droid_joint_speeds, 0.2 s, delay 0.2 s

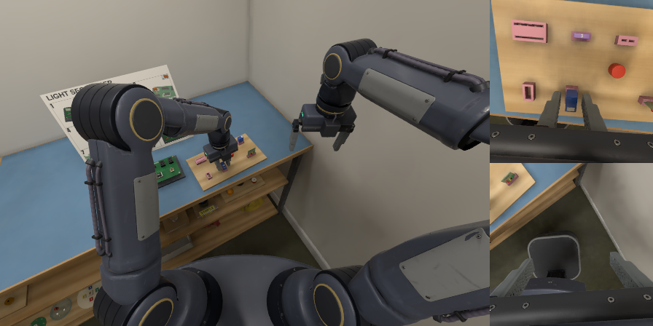R joints -9 9 10 95 -21 83 22, 403 -190 251, 0 0 -100, 0 -100 0, 110. L joints -28 45 -15 91 -11 51 56, 497 80 38, 0 0 -100, 53 -85 0, 30. Torso joints 446. Camera 47 -1 651, 60 0 -80, -1 -100 0

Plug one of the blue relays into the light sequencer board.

[0.00, 0.00, 0.00, 0.00, 0.00, 0.00, 0.00, 0.00, 0.00, 0.00, 0.00, 0.00, 0.00, 0.00, 0.00, 1.00, 0.000]
